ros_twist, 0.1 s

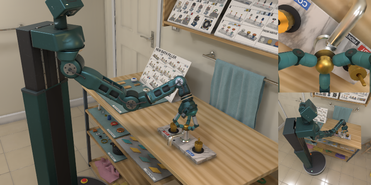R 603 233 96, -1 0 -100, -92 40 1, 27, tips 0 -22 134, 20 11 135, -18 10 135. Base. Camera 1005 -1016 899, -43 79 -42, 87 48 1

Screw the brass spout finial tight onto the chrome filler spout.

twist: {linear: {x: 0.000, y: 0.000, z: 0.000}, angular: {x: -0.02, y: -0.04, z: 1.94}}
gripper: {position: 0.027}
thumb: {thumb_x: 0.000, thumb_y: 0.000, thumb_z: 0.000}
index: {index_x: 0.000, index_y: 0.000, index_z: 0.000}
middle: {middle_x: 0.000, middle_y: 0.000, middle_z: 0.000}
cmd_vel: {linear: {x: 0.000, y: 0.000}, angular: {z: 0.00}}
